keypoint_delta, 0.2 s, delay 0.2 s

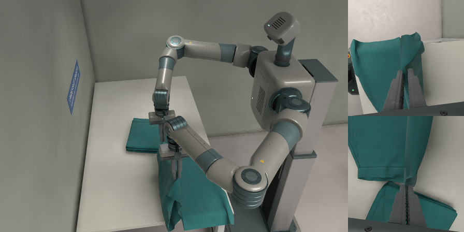R -65 1046 1187, 0 100 0, -99 0 -15, 3. L 5 953 852, 0 100 1, -98 0 -20, 10. Base. Camera 2007, 0 60 80, 100 1 0

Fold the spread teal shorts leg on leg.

R505498502493499498502499500 L505497502502500500493501498 B456495500
